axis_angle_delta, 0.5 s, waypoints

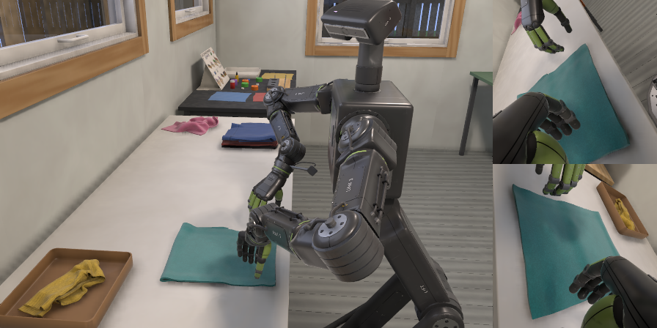R 273 -75 859, 5 -3 -100, 66 75 1, 46, tips 15 16 125, 21 77 125, 4 77 125, -12 77 122, -27 79 109. L 282 190 859, 13 2 -99, -20 98 0, 46, tips 15 -16 124, 21 -77 125, 4 -77 126, -13 -77 122, -28 -79 109. Base. Camera 188 1138 1534, 12 -92 -38, -99 -12 0

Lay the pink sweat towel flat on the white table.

right position: 11.4 -7.9 14.0; rotation: 0.00 -0.01 1.00 9.2; gripper: 4.5; thumb: 0.0 0.0 0.0; index: 0.0 0.0 0.0; middle: 0.0 0.0 0.0; ring: 0.0 0.0 0.0; little: 0.0 0.0 0.0
left position: 8.0 4.3 13.6; rotation: -0.09 0.27 0.96 17.5; thumb: 0.0 0.1 -0.1; index: 0.0 0.0 0.0; middle: 0.0 0.0 0.0; ring: 0.0 0.0 0.0; little: 0.0 0.0 0.0
base: 0.0 0.0 0.0
